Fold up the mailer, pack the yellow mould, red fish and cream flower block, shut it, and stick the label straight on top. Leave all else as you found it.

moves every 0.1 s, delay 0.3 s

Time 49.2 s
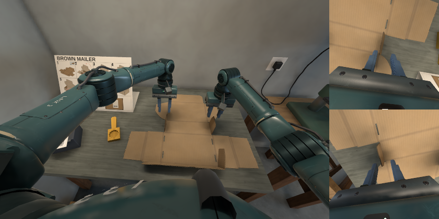C547 R557626357500600500400500506035e574575285 L496626365499596471400500506035e453558322 E515546

hold
hold
R502513500 L502513495
R503526499500500500495 L504525491500500500490
R501530499 L503529490
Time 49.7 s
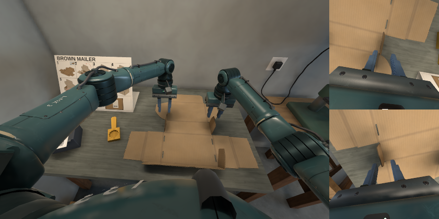C547 R557626357500600500400500506035e575575284 L496626365499596471400500506035e453558322 E515546

R500527500501500500491 L501526492500500500477
R500520500 L500519494
R500514500 L500513496500500500482
R500507500
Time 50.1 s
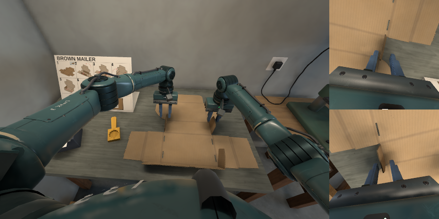C547 R558635357500600499400500506030e573578283 L497634362499596471400500506027e453563320 E515546

L500502499
hold
L500501499501500500500
R500498499499500500500 L500500498504500500500
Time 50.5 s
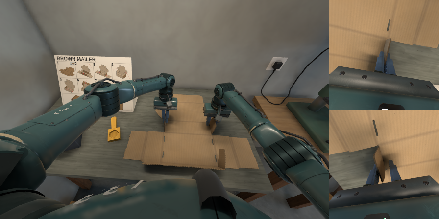C547 R558641357500600500400500506026e571579283 L497640360498596471400500506003e454566319 E515546

R500496497497500500500 L499499498508500500500
R499494494496500500500 L499498496514500499500
R499494491495500500500 L498496494519500498500e459491504
R499494488494500500500 L498496492522500498500
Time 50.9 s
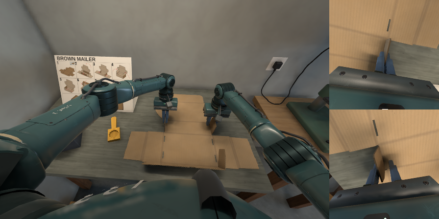C547 R558641356500600500400500506026e571579283 L497640359498596473400500506002e452566320 E515546

R499493487493500501496 L498496491524501498500
R499495486493500501500 L498497490525501498500
R500496486493500500496 L498499489524501498500
R500497485493500500500 L498500489524500499500
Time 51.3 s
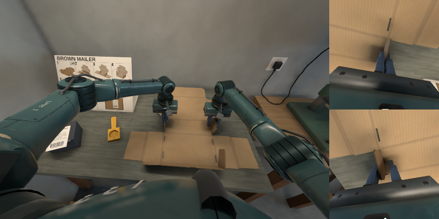C547 R557638353500600492400500506026e572579283 L497637357500600499400500506002e436562321 E515546

R499498486494500500496 L499501489523500499500
R499500488495500501500 L499503490519501499500
R499500491495500501486 L499504491514501499500
R499500495 L499505494508501499500
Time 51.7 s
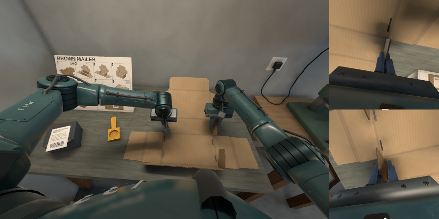C547 R557636346499598482400500506018e573579283 L497635353502593537400500506002e426561319 E515546

hold
hold
L500506498499500500516
hold
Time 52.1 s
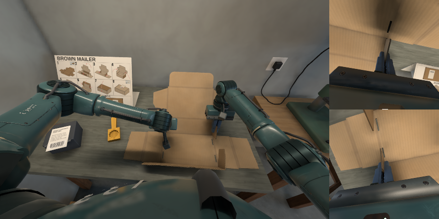C547 R557636342499597476400500507003e573580282 L496634351504582558400500506002e424564318 E515546

hold
hold
L500497500500501500512
L500491495e499493502
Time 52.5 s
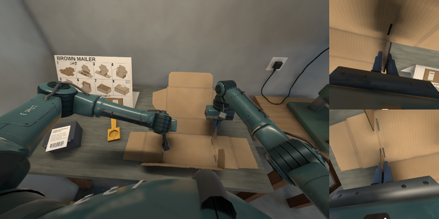C547 R557636342498597475400500506002e573580282 L496635350504582557400500506016e424565317 E515546

Re505499498 L499484489500500500516
R500501499504500500500 L498478485
R500502497508500499500 L498476483500501501511
R500503495512500499500 L499479484499508505500
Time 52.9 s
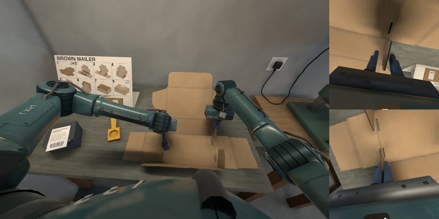C547 R557636342498597475400500506002e573580282 L496633349504582557400501507030e424564318 E515546

R500503494515500499500 L500484486498516509511
R499504493517500500500 L499489482498523513500e499482504
R499505492519500499500 L498492475498527515514e501482504
R499506492520500499500 L498496471497529516500e502486503
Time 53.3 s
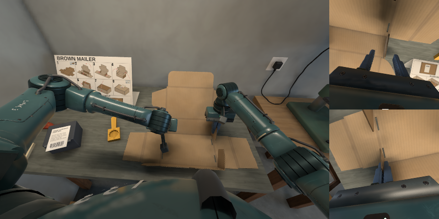C547 R557636341499599485400500506002e579584277 L496624342505582556401497512050e422559318 E515546

R499507492519500499500 L498500470496529516513e505488503
R499507493518500500500 L499501470497529516500e509488504
R499508493518500500500 L498501471497529516513e512488504
R499507494515500500500 L498501470497529516500e512488505
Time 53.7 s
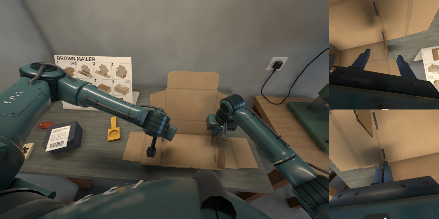C547 R557637338501599514400501506002e589593264 L495620331508586551416478550072e421552320 E515546

R499506495511500500500 L498501471497529516514e516488505
R499505498506500500500 L497503471497529516500
L497506473497527515507
L498513479497522512500
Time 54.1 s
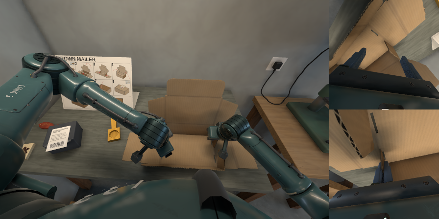C547 R557640335503592540400500506002e595599250 L495620318507590543454465581094e426547322 E515546

L499520488498515509500
L499521495499508505500
L500517499
L500509500
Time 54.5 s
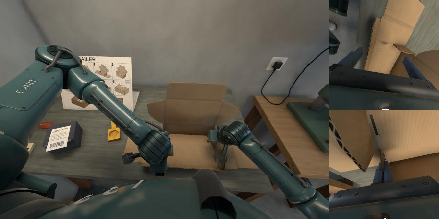C547 R556640335503589545400500506002e595600247 L494623306504593537498463593110e434544324 E515546

L500503500
hold
hold
R500505500 L501499511500499500500
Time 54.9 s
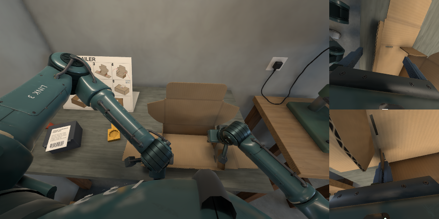C547 R556640335503589545400500506002e595600247 L494630305502593536506464593110e437548324 E515546

R500507500 L502499522499498500500e494490500
L503498528496499500500
R500507500 L502497530492500500500
L501498528489500500500
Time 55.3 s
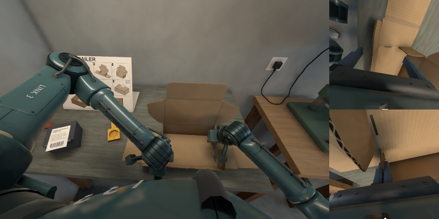C547 R556640335503589546400500506002e596600248 L494630308502593536505464593110e436548324 E515546

L502501523488499500500
L502505515492499500500
R500507499 L501509507496500500500
L500511502
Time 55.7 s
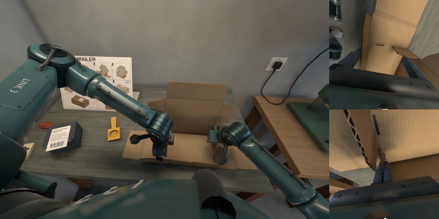C547 R557640335503589546400500506002e596600247 L495630320501597523505477597110e430543323 E515546

L500510500
hold
hold
R500506500497500501500
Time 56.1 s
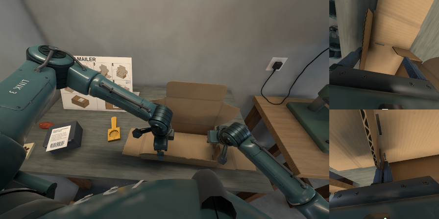C546 R557641335503588547400501506002e596600247 L495632323501598518505482598109e429544323 E515546

hold
L500506500
L500501500
L499496501497501500500
L497494508498504500500
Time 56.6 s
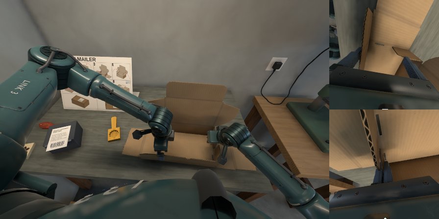C546 R557641335503588547400501506002e596600247 L495633323501598520504480598110e430544323 E515546

L495495515499507500500e494490499
R500507499 L497501512499505500500e496496499
L499507504e500502500
L500509500e501506500
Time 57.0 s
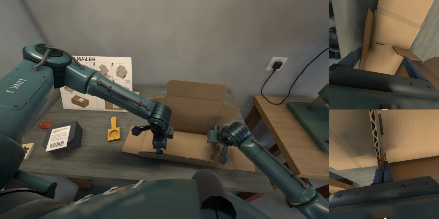C547 R556640335503588547400500506002e596600247 L494631325502598518509482598110e428543323 E515546

L500509500e502507500
L500508500e501505500
Le501503500
hold
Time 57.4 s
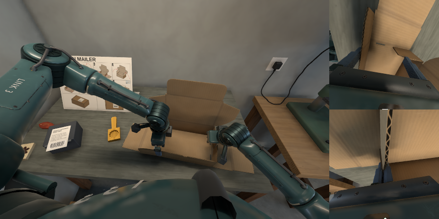C547 R557641335504588547400501506002e595600247 L494632327502598518511482598110e427543323 E515546

hold
L499501500
L499495501497501501500
L498493510498505501500
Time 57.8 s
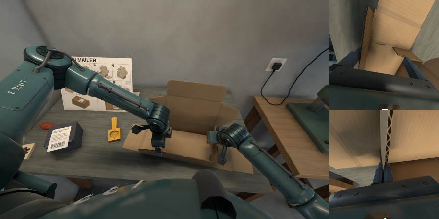C547 R557642335504588547400501506002e595600247 L494634328503598520511480597110e428544323 E515546

L497495517499508500500
L497501513
L498507505499502500500
L500510500
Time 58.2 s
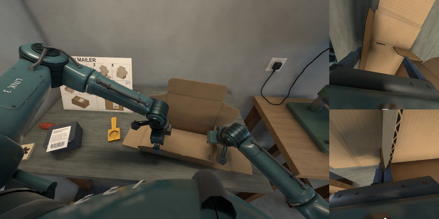C547 R556642335503588547400500506002e595600247 L493632330503598518516482597110e426542322 E515546

L501509499
L500508499
hold
hold
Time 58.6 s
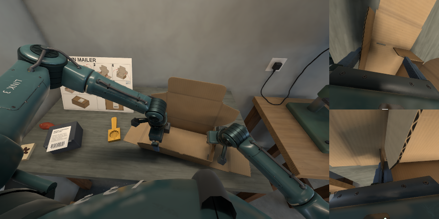C547 R557642335504588547400501506002e595600247 L493633333504598518520482596110e426543322 E515546

L500500499
L499495501
L498493511498505500500
L497495520499509500500
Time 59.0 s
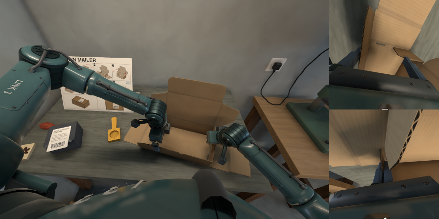C547 R557642335504588547400501506002e595600247 L493634333504598519519480596110e426543322 E515546

L498501514499506500500e500496501
L500506504
L500508501
L500509500
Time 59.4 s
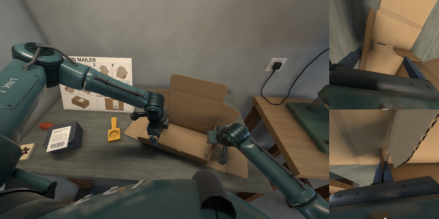C547 R557641335503588547400500506002e595600247 L491632338505598517527482595110e424542322 E515546

L500507500
hold
L500506499
hold
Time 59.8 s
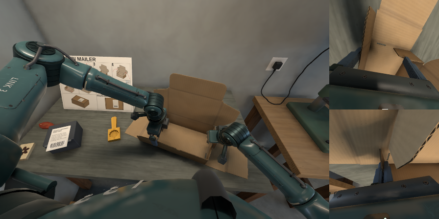C547 R557641335504588547400501506002e595600247 L492633338505598518527481594110e425541322 E515546

L500506499
L500508499
R500506498 L500511499497501501495
R499504499498503502500 L500510500497501501500
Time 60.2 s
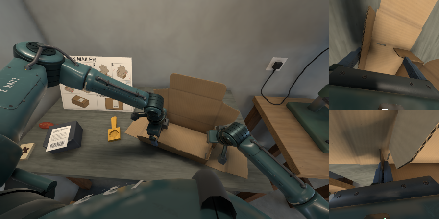C547 R557641335504588547400501506002e595600247 L492633339506598519527480594110e425541322 E515546

R498503499498506502500 L500510500497501501491
R496502499498510501500 L500510500
R495501499498513501500 L500509499495501502496
R495501501498514502500 L500509500
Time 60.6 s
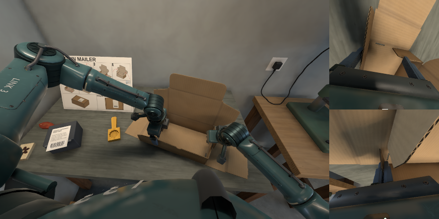C547 R556641335505588547400501509002e595600247 L492633340506598521527479594102e425542322 E515546

R495501502498514502500
R496501501498511502500 L500510499
R497502501498507502500
hold
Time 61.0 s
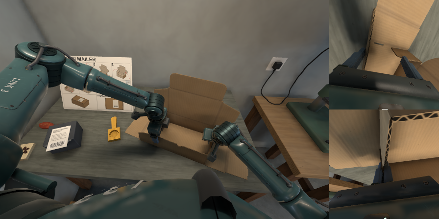C547 R554641335514588545404501528002e590603249 L492633340506598520528479594097e425542322 E515546

hold
R499502501499500501500
hold
hold
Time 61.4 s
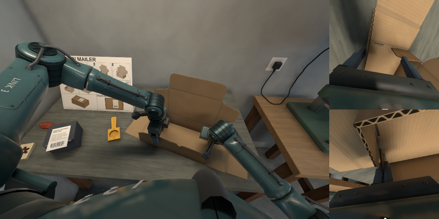C546 R553641335518588543407500537002e586604251 L492633341506598520528479594097e425542323 E515546

R499502501499500501518 L500511499
R499500500 L500512499
R499493497
R498484493 L499512499
R496477489
R497473487499500500497
R508477485
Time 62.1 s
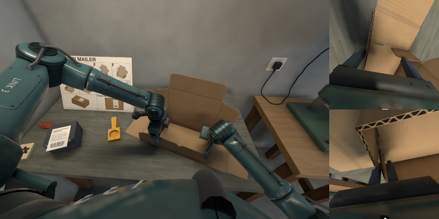C546 R553639335517589543407500537020e586604251 L492633341506598520528479594096e425542323 E515546

R521485483497500501496e520494490
R534495481492498503500e528491485
R543502480488497504497e530488482
R547506479486496504500
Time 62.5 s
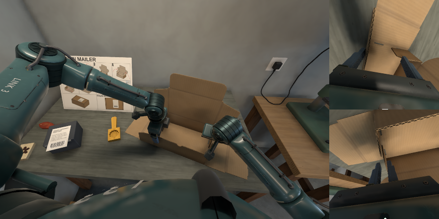C546 R553628328517589543407500537017e589603250 L492633341506598520528479594096e425542323 E515546

R547506479485496504500
R547508479485496505500
R546512481486496505490
R538524486486496504500
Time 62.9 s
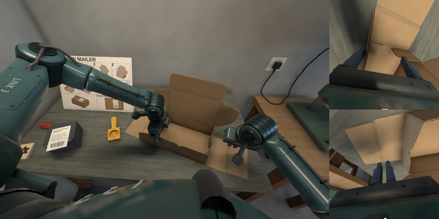C546 R571627319511595529406500533010e601598242 L492633341506598520528479594096e425542323 E515546

R528535492487497504500
R516536498491498502500
R507530502
R503521503
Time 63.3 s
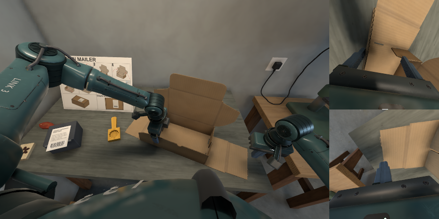C546 R590633310502600508404500527000e610593236 L492633341506598520528479594096e425542323 E515546

R501515501
R500511501
R500508501
R500505501
